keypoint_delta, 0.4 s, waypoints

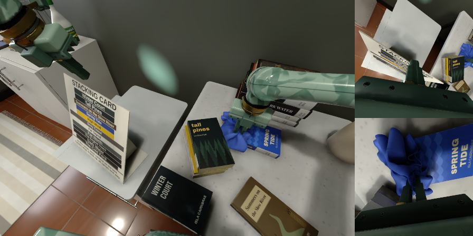R 221 435 289, 1 100 0, 90 -1 -43, 9. L -251 231 333, 24 93 26, 96 -19 -20, 0. Base. Head 9 52. Camera 1235, 0 78 62, 100 0 0

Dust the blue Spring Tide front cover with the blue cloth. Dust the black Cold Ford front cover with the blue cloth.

R525501562501500500493501504 L500500500 B500500500
